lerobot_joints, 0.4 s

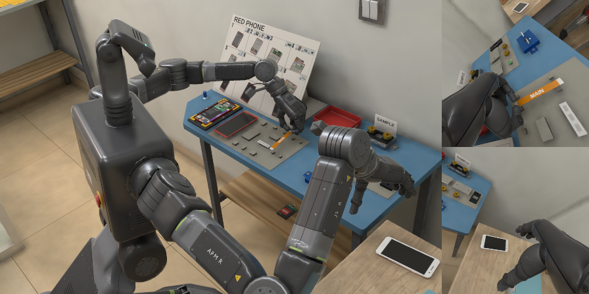R joints 51 78 -9 112 78 -94 24, 430 -426 247, 0 0 -100, 100 0 0, 96, tips 15 -12 123, 21 106 124, 4 106 125, -13 107 122, -28 104 102. L joints 79 36 -75 77 97 -61 -38, 572 118 33, 1 0 -100, -30 95 0, 1, tips 17 -34 106, 18 -57 108, 6 -44 67, -10 -41 60, -21 -41 54. Torso joints 225. Base. Camera -128 -988 993, 30 74 -60, 88 -45 -12
{"right_j1.pos": 51.1, "right_j2.pos": 77.6, "right_j3.pos": -9.2, "right_j4.pos": 112.0, "right_j5.pos": 78.3, "right_j6.pos": -93.8, "right_j7.pos": 23.6, "right_grip.pos": 100, "right_thumb_x.pos": 14.9, "right_thumb_y.pos": -12.0, "right_thumb_z.pos": 123.1, "right_index_x.pos": 21.1, "right_index_y.pos": 105.6, "right_index_z.pos": 124.2, "right_middle_x.pos": 3.9, "right_middle_y.pos": 106.3, "right_middle_z.pos": 125.3, "right_ring_x.pos": -12.5, "right_ring_y.pos": 106.7, "right_ring_z.pos": 121.6, "right_little_x.pos": -28.2, "right_little_y.pos": 104.3, "right_little_z.pos": 102.2, "left_j1.pos": 79.2, "left_j2.pos": 36.0, "left_j3.pos": -74.5, "left_j4.pos": 77.5, "left_j5.pos": 97.4, "left_j6.pos": -61.2, "left_j7.pos": -38.3, "left_grip.pos": 1, "left_thumb_x.pos": 17.5, "left_thumb_y.pos": -34.0, "left_thumb_z.pos": 106.3, "left_index_x.pos": 18.4, "left_index_y.pos": -56.8, "left_index_z.pos": 108.1, "left_middle_x.pos": 6.4, "left_middle_y.pos": -43.7, "left_middle_z.pos": 66.9, "left_ring_x.pos": -9.6, "left_ring_y.pos": -40.9, "left_ring_z.pos": 59.9, "left_little_x.pos": -21.2, "left_little_y.pos": -40.7, "left_little_z.pos": 53.9, "t1.pos": 225.1, "forward.pos": 0.0, "left.pos": 0.0, "turn_left.pos": 0.0}

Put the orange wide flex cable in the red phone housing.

{"right_j1.pos": 51.2, "right_j2.pos": 77.6, "right_j3.pos": -9.2, "right_j4.pos": 112.1, "right_j5.pos": 78.3, "right_j6.pos": -93.8, "right_j7.pos": 23.6, "right_grip.pos": 100, "right_thumb_x.pos": 14.9, "right_thumb_y.pos": -12.0, "right_thumb_z.pos": 123.1, "right_index_x.pos": 21.1, "right_index_y.pos": 105.6, "right_index_z.pos": 124.3, "right_middle_x.pos": 3.9, "right_middle_y.pos": 106.3, "right_middle_z.pos": 125.3, "right_ring_x.pos": -12.6, "right_ring_y.pos": 106.7, "right_ring_z.pos": 121.6, "right_little_x.pos": -28.2, "right_little_y.pos": 104.3, "right_little_z.pos": 102.2, "left_j1.pos": 78.7, "left_j2.pos": 39.0, "left_j3.pos": -73.5, "left_j4.pos": 79.1, "left_j5.pos": 98.5, "left_j6.pos": -62.2, "left_j7.pos": -39.7, "left_grip.pos": 0, "left_thumb_x.pos": 17.6, "left_thumb_y.pos": -37.9, "left_thumb_z.pos": 104.3, "left_index_x.pos": 19.4, "left_index_y.pos": -52.8, "left_index_z.pos": 106.1, "left_middle_x.pos": 6.4, "left_middle_y.pos": -44.5, "left_middle_z.pos": 66.3, "left_ring_x.pos": -9.6, "left_ring_y.pos": -40.9, "left_ring_z.pos": 60.1, "left_little_x.pos": -20.8, "left_little_y.pos": -40.7, "left_little_z.pos": 53.7, "t1.pos": 225.1, "forward.pos": -0.1, "left.pos": 0.0, "turn_left.pos": 0.0}
